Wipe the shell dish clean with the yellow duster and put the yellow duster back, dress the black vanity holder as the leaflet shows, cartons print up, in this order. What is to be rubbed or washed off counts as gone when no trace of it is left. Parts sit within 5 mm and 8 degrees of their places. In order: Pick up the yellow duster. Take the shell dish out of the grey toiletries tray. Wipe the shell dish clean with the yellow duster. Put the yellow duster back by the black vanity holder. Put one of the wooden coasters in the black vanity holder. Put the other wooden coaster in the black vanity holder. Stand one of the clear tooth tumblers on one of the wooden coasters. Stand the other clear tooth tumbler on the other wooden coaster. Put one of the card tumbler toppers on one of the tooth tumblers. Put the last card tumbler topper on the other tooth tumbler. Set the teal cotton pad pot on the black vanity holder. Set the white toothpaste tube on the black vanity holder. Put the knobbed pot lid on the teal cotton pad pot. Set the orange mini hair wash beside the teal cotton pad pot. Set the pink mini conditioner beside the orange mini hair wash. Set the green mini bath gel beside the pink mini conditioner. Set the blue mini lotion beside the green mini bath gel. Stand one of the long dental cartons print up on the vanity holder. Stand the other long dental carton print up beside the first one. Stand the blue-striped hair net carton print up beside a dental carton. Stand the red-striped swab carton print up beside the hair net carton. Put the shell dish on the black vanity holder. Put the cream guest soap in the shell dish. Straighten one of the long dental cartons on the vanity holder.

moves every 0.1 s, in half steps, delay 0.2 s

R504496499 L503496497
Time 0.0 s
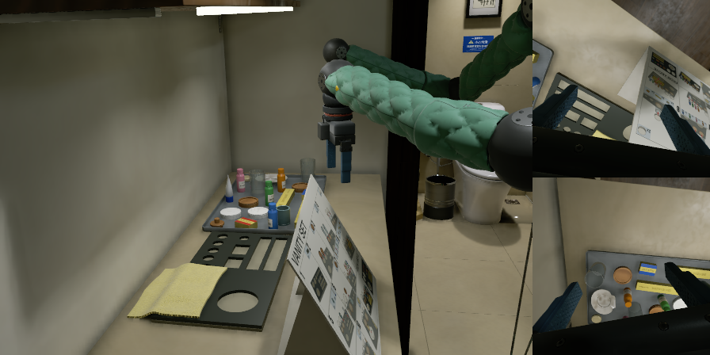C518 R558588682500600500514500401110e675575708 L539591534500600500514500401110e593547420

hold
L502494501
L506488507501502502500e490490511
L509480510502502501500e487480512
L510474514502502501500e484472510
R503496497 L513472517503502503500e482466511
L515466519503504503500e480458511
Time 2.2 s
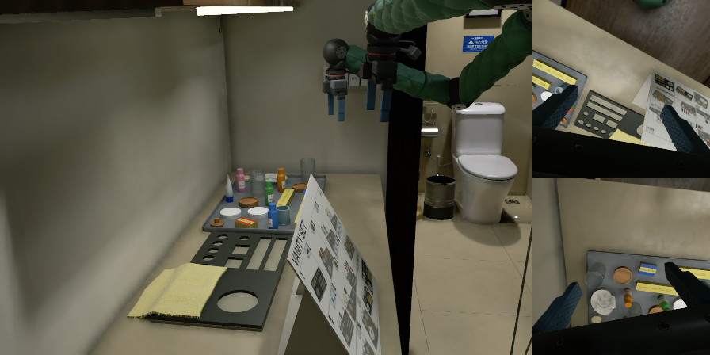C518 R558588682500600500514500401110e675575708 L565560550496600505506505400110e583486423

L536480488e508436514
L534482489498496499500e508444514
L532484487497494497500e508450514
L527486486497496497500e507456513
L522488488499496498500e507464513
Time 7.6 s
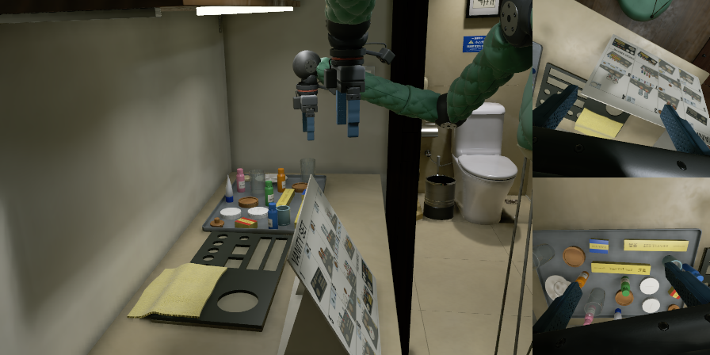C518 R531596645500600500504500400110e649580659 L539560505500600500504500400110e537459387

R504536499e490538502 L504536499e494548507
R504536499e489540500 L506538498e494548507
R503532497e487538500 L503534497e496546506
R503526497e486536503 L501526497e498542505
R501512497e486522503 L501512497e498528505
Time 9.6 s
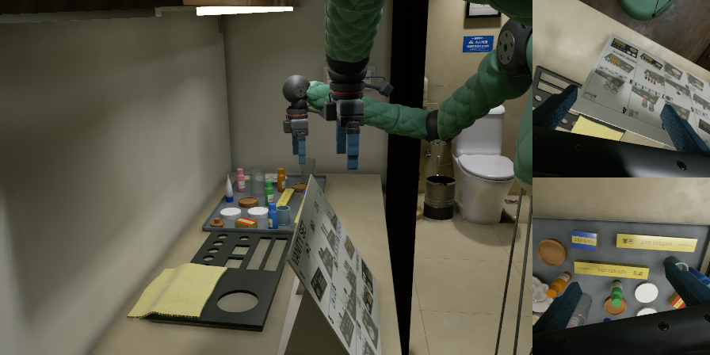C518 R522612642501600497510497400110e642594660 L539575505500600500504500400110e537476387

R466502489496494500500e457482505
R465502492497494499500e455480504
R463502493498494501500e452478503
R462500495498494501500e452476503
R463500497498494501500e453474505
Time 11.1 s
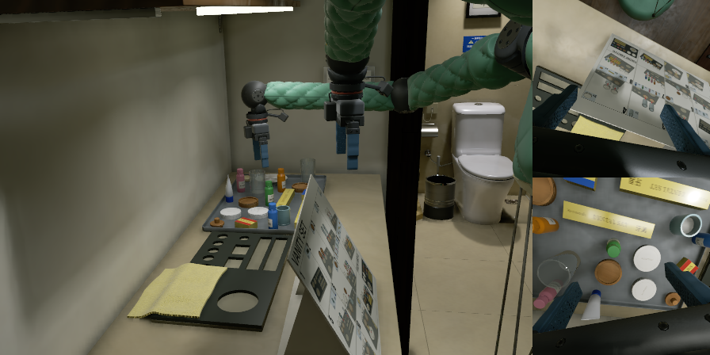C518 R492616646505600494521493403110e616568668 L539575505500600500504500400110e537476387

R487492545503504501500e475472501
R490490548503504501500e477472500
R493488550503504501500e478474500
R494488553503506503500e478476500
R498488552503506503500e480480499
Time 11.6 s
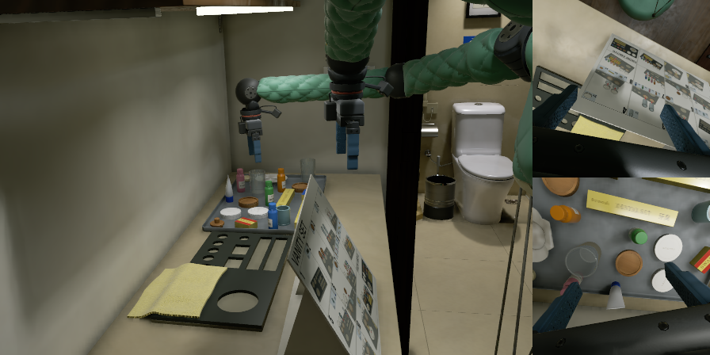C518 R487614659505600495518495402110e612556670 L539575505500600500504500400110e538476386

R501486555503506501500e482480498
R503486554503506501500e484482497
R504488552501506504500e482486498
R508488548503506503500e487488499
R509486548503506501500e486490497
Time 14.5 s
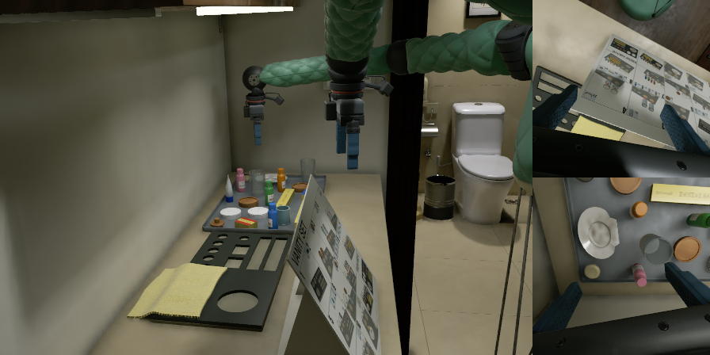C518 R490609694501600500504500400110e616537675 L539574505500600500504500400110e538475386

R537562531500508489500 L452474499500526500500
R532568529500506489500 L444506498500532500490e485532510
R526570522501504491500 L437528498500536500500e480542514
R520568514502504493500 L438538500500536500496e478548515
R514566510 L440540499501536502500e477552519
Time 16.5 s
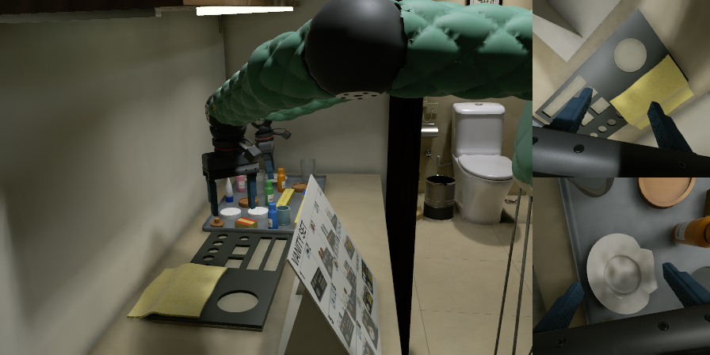C518 R501644705514599499495500400105e611548672 L477602506500600500407500463074e527509394

L442538500501534502500
L442542500501534502497
L442552498501534502500e489562562
Re472512487 L446562499501534502500e492562565
L457568499501528502500e495564562
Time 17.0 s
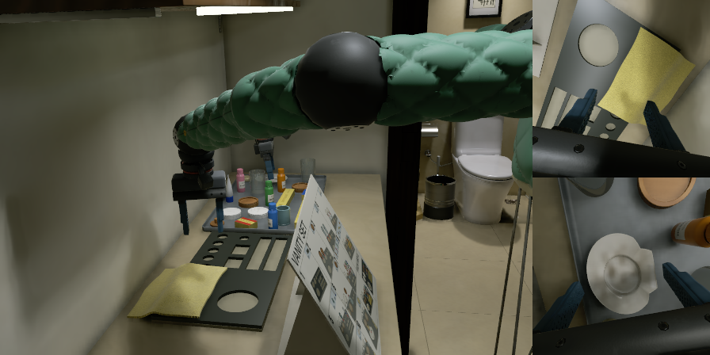C518 R501644705514599499495500400105e611548672 L460614507501600500400501496063e525520403

L468566499501520502497
L482572496501512502500
L489566500501506502500
L497550499
L501534497e503534537
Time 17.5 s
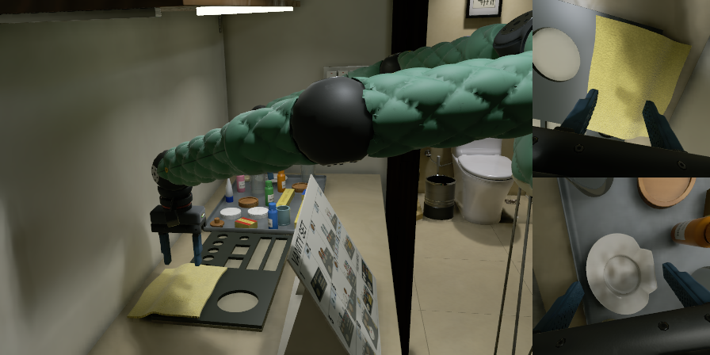C518 R501644705514599499495500400105e611548672 L448633507501600500402501520060e524535412

L503514497
hold
hold
L502496499
hold
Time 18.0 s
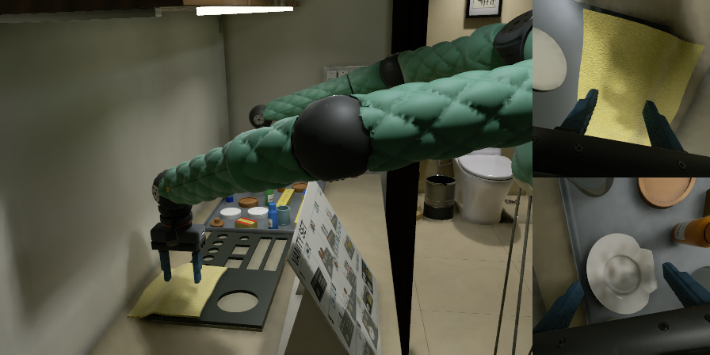C518 R501644705514599499495500400105e611547672 L447642507500600500402500520060e525539415

hold
L501506497498502501500
L501518497
R501506497501498502500 L504524499
R499518498501496502500 L503524497
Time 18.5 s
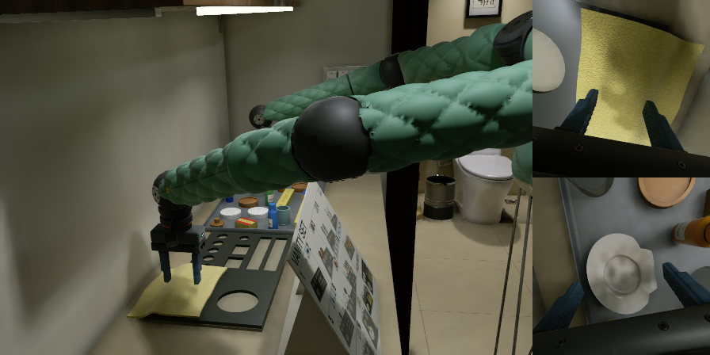C518 R501644705514599499495500400105e611547672 L447643507500600500402500521060e525540416

R499520498500496500500 L503520497
R501516497 L501512497
L501502497
hold
R502494499502500499492 L503500497501500502492
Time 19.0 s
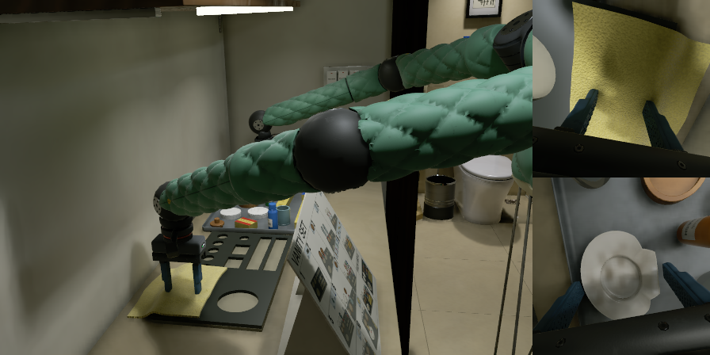C518 R501649705514599500497500400105e609550671 L447649507500600500402500521060e525544417

R502496499
hold
R503496497501500502492 L503500497500500500492
hold
L503500497500500500492
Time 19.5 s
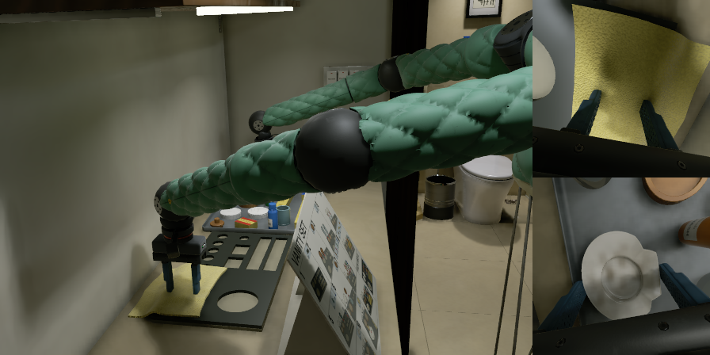C518 R501649705514599500497501400095e609550671 L447649507499600500402499521047e525544417

R502496499
R502496499500500500492 L503500497500500500492
hold
L503500497500500500492
hold
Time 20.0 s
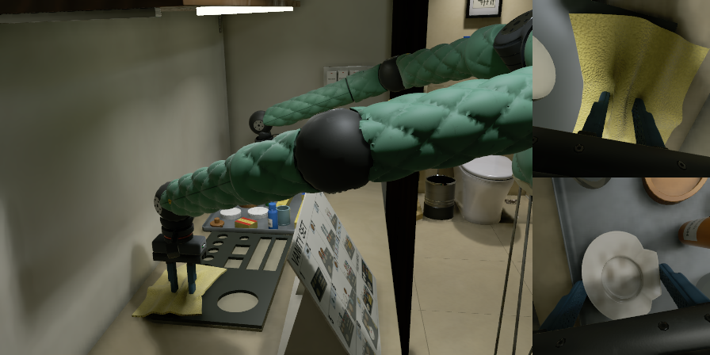C518 R501649705514599500497501400095e609550671 L447649507500600500402500521031e525544417

L503500497500500500492
hold
L503500497500500500493
hold
L503500497500500500495
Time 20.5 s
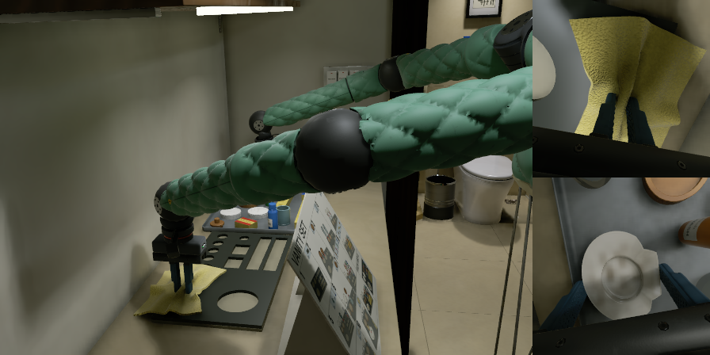C518 R501649705514599500497501400095e609550671 L447649507500600500402500521012e525544417

hold
hold
R501494497 L501498497
R501482497 L501486497500500500496
R503464497 L503468497e496496523
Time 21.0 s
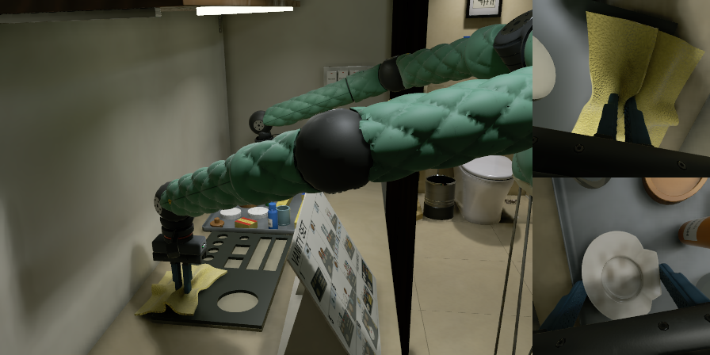C518 R501649705514599500497501400095e609550671 L447649507500600500402500521010e525544417

R504438499 L503440497e495478515
R505420496 L506418498e496468508
R505408492498502501500 L506406498e496464508
R509408484500504500500 L508406499e494464513
R515418467500508500500 L515408505502498499500e495464510
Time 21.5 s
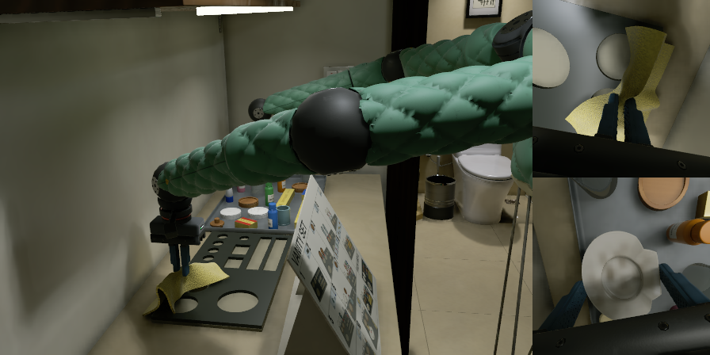C518 R501636705514599500497501400095e613545673 L447635507499600500402499521010e524537414

R519426448500512500500 L526412514502496499500e498464507
R528448427499518498500 L544418522504494499500e498468505
R537476411497522499500 L562430528506490498500e500472504
R541496404498522501500 L576444538506488498500
R541506404498522501500 L585458545507486497500
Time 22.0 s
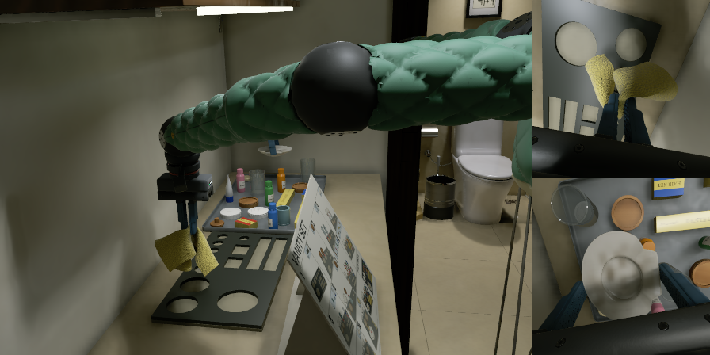C518 R506618691514599499485501401095e622536677 L455612511500600502401499517010e524522408

R541516399499524498500 L593472548507486497500e500494511
R540516402499524498500 L594478546508486499500e497494516
R537516401498524501500 L597480547508484499500e499494513
R539514400498524501500 L598478544510484498500e497496516
R541516399500524500500 L600480539510486498500e499498509
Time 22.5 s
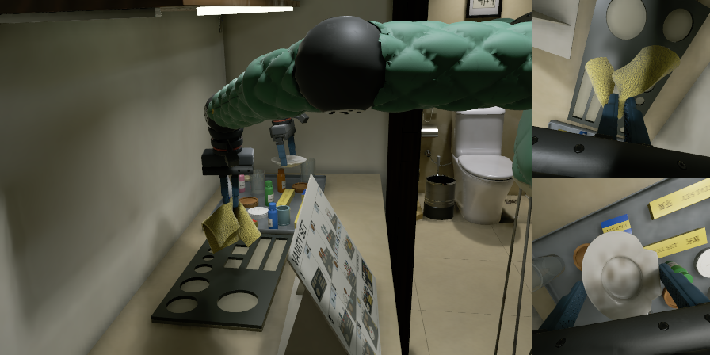C518 R517621665513599496464501407095e632532679 L479603524500600509400499503010e525515405

R541514399500524500500 L603478534508486499500e499494513
R540514402498524501500 L602478528508484499500e499494513
R540516402498524501500 L603480525509484501500e499496513
R542516401499524498500 L604480521509484501500e499496509
R538514402500524500500 L604478514508486499500e500490511
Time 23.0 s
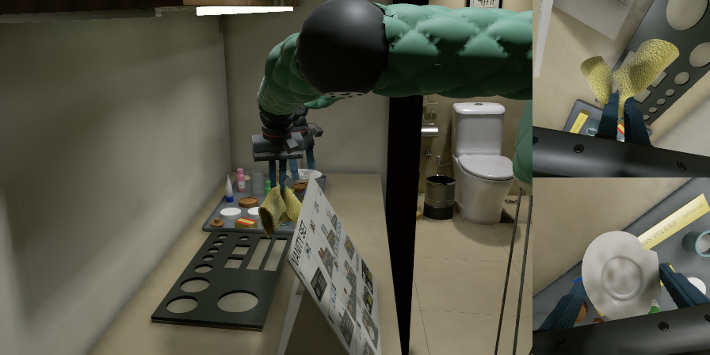C518 R528626638511599493443501418095e636529680 L506598534498599517401500488009e525509404

R539514400500524500500 L607478511509486501500
R540514402498522501500 L607480505509484501497
R540514402498522501500 L607478500509484501500
R538512402500524500500 L606478497507486502500e499490515
R540514402500524500500 L606480497507486502500e498486518
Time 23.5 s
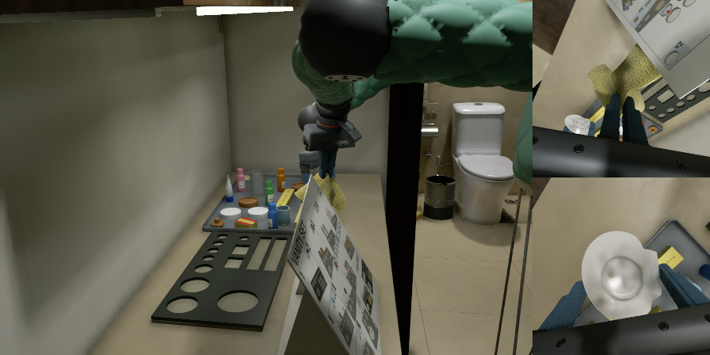C518 R538631611509599491426500432095e635532680 L535593538493597524404500473005e526505404

R541516404500522500500 L605482495507486502500e498494522
R539516404498522501500 L605488495507486502500e496504529
R536520409498522501500 L600502494507486502500e494514536
R527534434499516498500 L575532495505488502500
R518548457499510498500 L552558497504492500500
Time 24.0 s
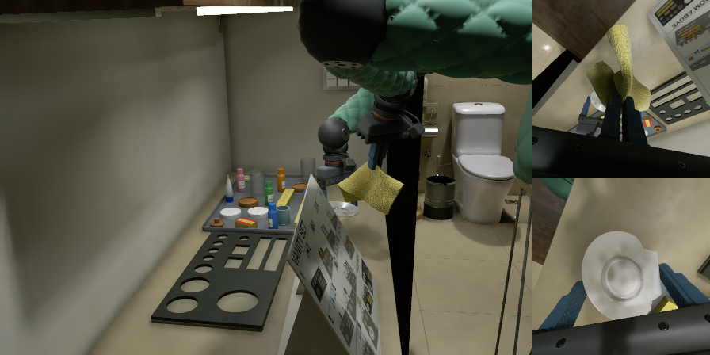C518 R549636585507599489413500450095e628539678 L563589538487595529408500461005e526501409

R507542480 L523554498
R505532492 L509538496
R503514497 L505516496
hold
hold
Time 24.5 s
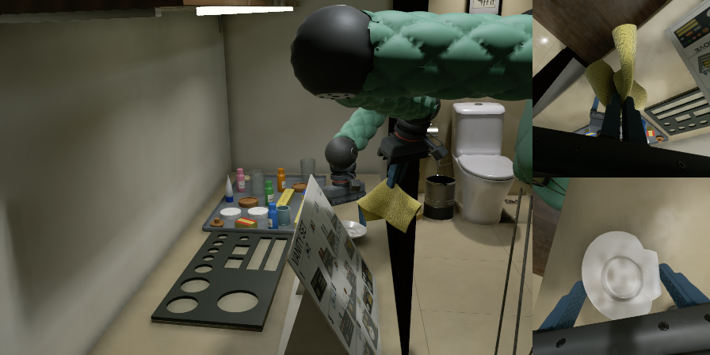C518 R552647577507599488410501456095e623548675 L572601538486594531410500456005e524512415

hold
L502498499500498500500
hold
hold
R500498500
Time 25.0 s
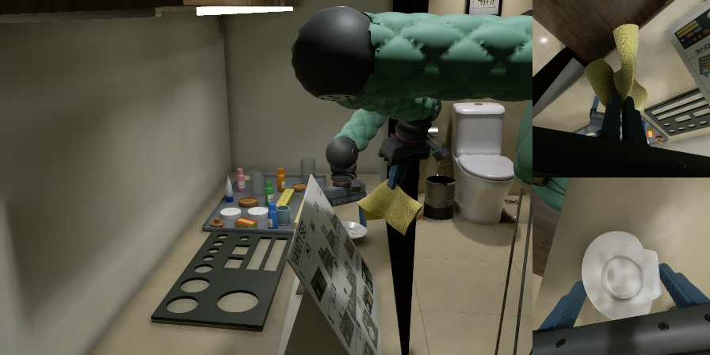C518 R552647577507599488410501456095e623548675 L572602538485594531410500456005e524512415

L503496497
hold
hold
hold
hold
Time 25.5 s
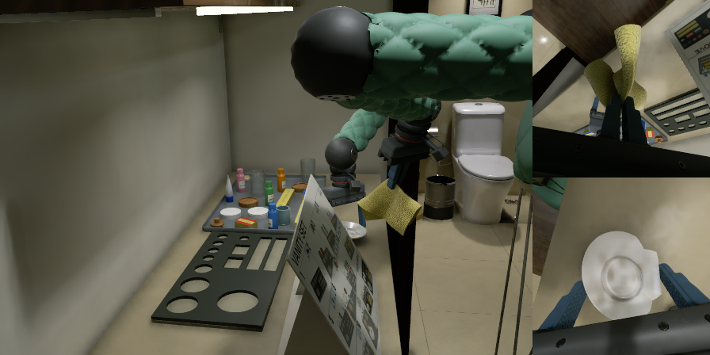C518 R552648578507599488410501456095e623548675 L572601537485594531410500456005e524512415

hold
hold
hold
hold
hold
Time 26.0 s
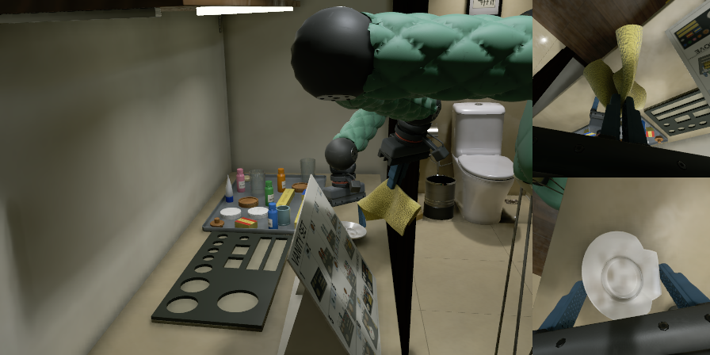C518 R552648578507599488410501456095e623548675 L572601538485594531410500456005e524512415

hold
hold
hold
hold
hold
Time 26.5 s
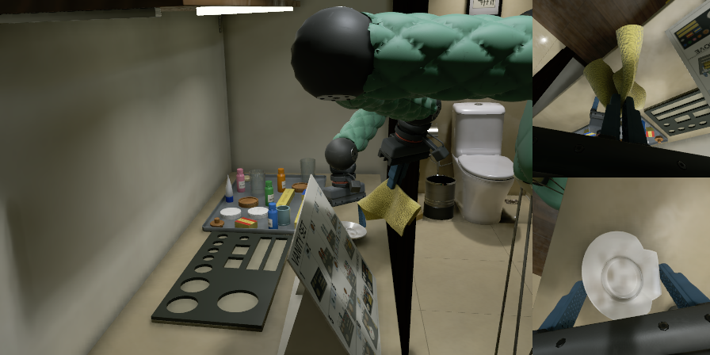C518 R552648578507599488410501456095e623548675 L572601538485594531410500456005e524512415

hold
hold
hold
hold
hold
hold
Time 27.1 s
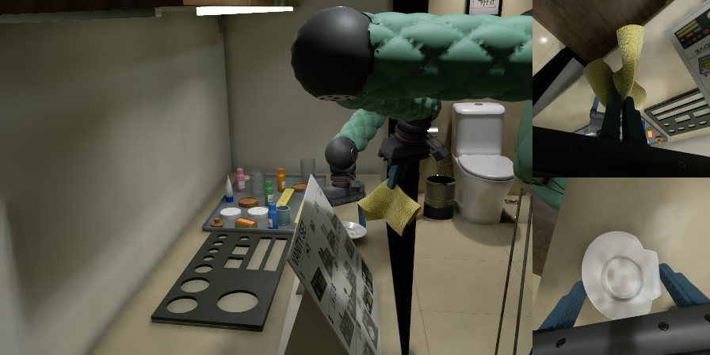C518 R552648578507599488410501456095e623548675 L572601538485594531410500456005e524512415

R503500497e488500496
R505506496
R506508498503500501500
R506508498503500501510
R504504499500500500509
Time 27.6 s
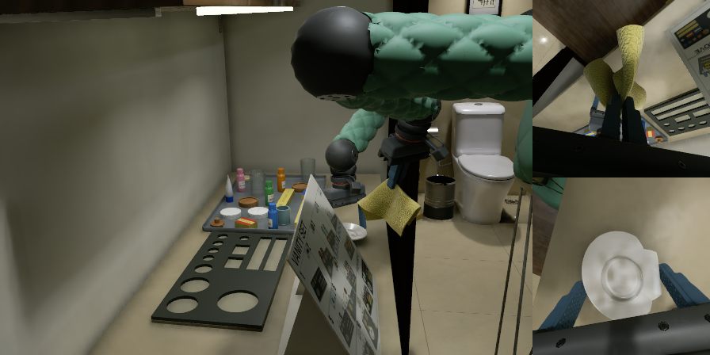C518 R552649578507599488410501456095e622547675 L572601538485594531410500456005e524512415

hold
hold
R503496497
hold
hold
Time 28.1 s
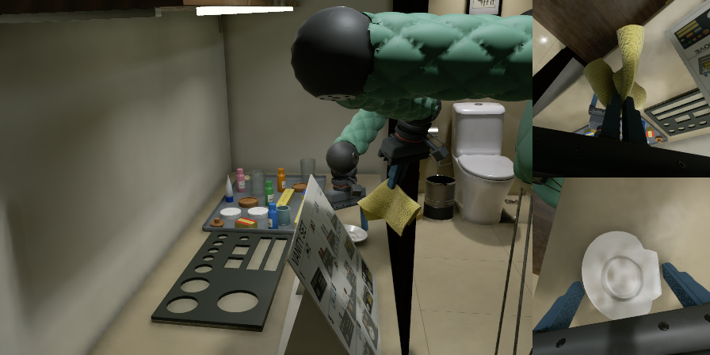C518 R552650578507599488410501456104e622548675 L572601538485594531410500456005e524512415

R501498497497500499500
R501498497492500496500 L502498499
R503498497485500493500 L497504510503500503500
R506500498477500489500 L491512522506500504500
R503500497472500487500 L482522539510500505500e498530522
R502498495469502486500e503500501 L474532555515500507500e495544526
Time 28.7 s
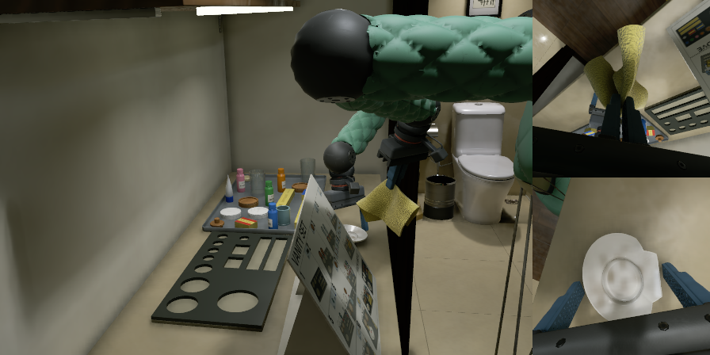C518 R553650577511597480410501456104e623547675 L571602539484593532410500456005e524513416

R502498495469502486500e500506500 L469538565518498508500e498560529
R503498497469500486500e497510499 L468540568519498510500e500570530
R499492498470500488500 L468534568519500510500e501566525
R503496497472500487500e497516497 L470540567521500509500e504570528
R502496495479500491500 L472540562519500510500
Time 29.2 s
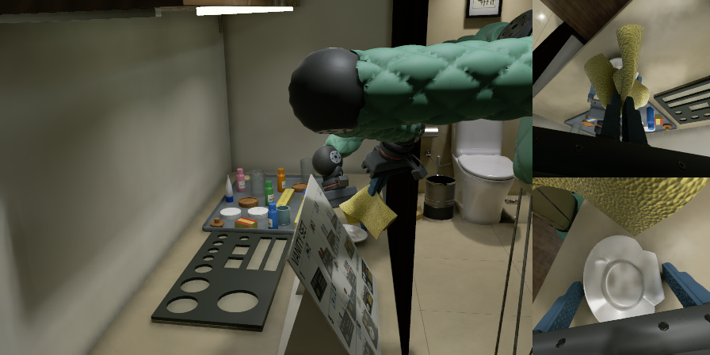C518 R553651577523585453410500456104e625546676 L563612556478587544410500456005e523525422

R505498496490500495492 L475542554516498509500
L479544546513498506500
L485548535510500505500e510556520
R501496497500500500492 L488550526
L492550518503500503500
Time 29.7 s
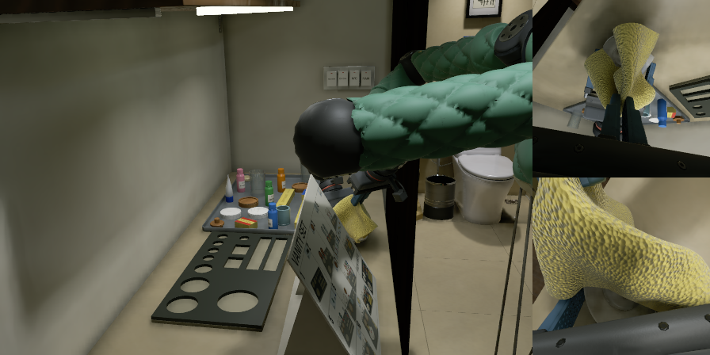C518 R553651577528577443410500456096e625547676 L555625572472578556410500456005e525543429

R503498497500500500492 L496546512
L499546509e508534516
L498546507e508532516
L498546507e510534515
L498538505e509528512
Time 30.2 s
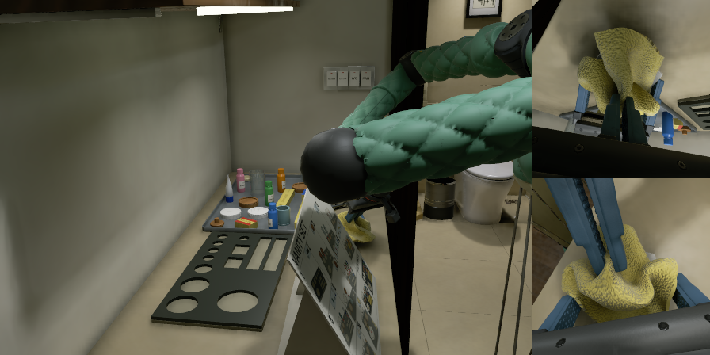C518 R553651577528577443410500456095e625547676 L553639576471577558410500456005e527555433

L499526503e506520511
L500514500e504512509
L501504497e503506507
Le500498506
hold
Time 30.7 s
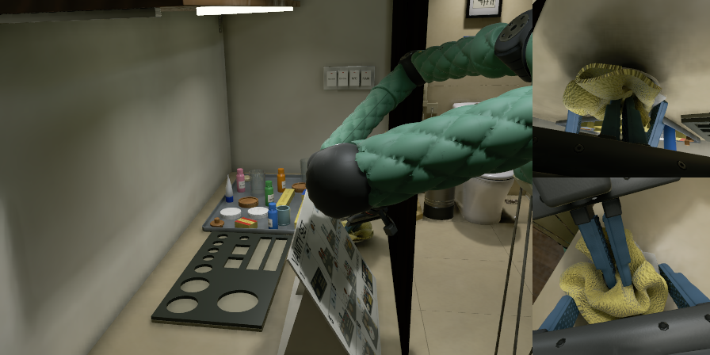C518 R553651577528577443410500456095e625547676 L552647578471577558410500456005e529561434

hold
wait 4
L497498499
L489500500
L489502489
L500500470
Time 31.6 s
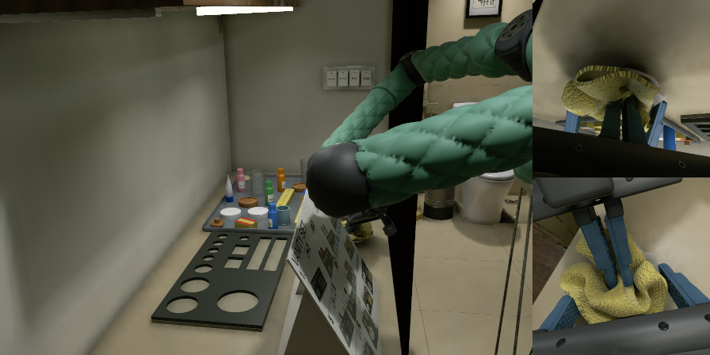C518 R553651577528577443410500456095e625547676 L552648578471577558410500456005e529561434

L515500467
L533502481
R503498501 L536504504
L528504528
L507502542499500498500
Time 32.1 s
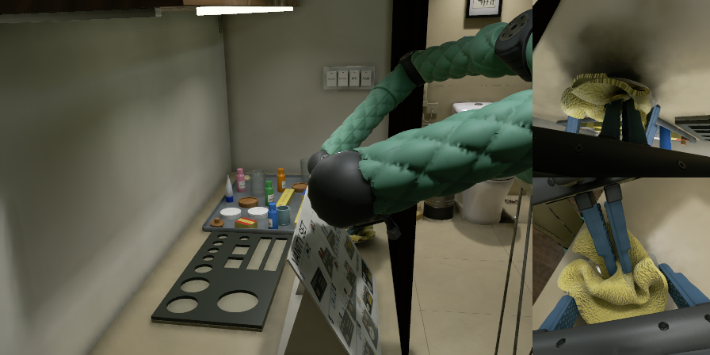C518 R553651576528577443410500456095e625547676 L554648574471576558410500456005e530563430

L486502544
L467502527
L462500501
L469500475
L487498454
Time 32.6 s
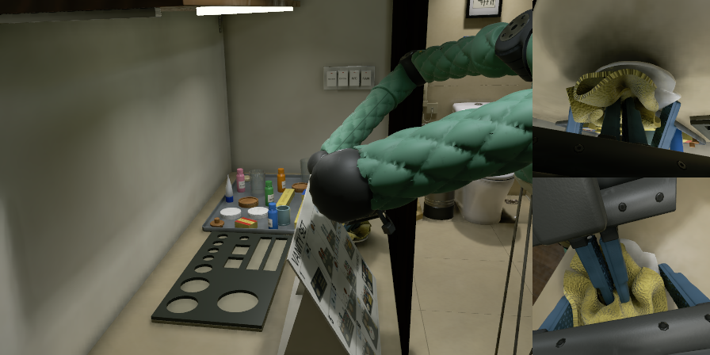C518 R553651577528577442410500456095e625547676 L551649582471577558410500456005e531565438

R501498497500500500500 L511500451
L533502458
L542504480
L541506506
L530506529
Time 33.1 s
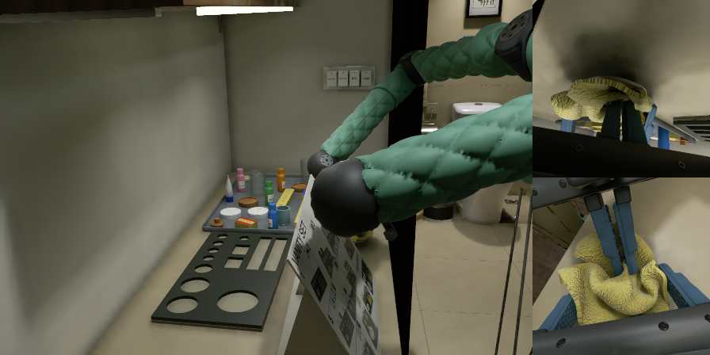C518 R553651576528577442410500456095e625547676 L553648573471575559410500456005e530566428

L509504548
R503498501 L485502546
L466502530
L461500504
L469498473
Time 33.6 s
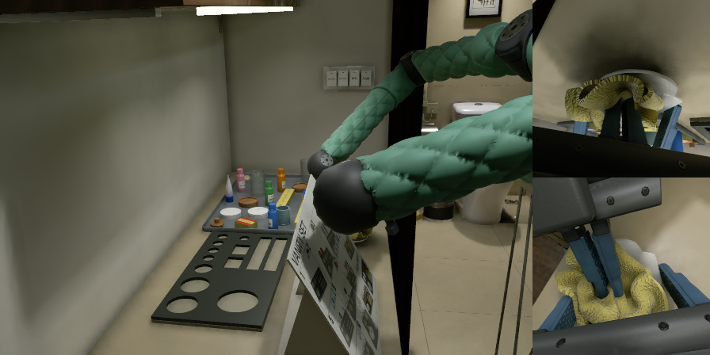C518 R553651577528576442410500456095e625547676 L553649582471577558410500456005e532569436

L486500452
L511502443
L532504454
L545506477
L543508505
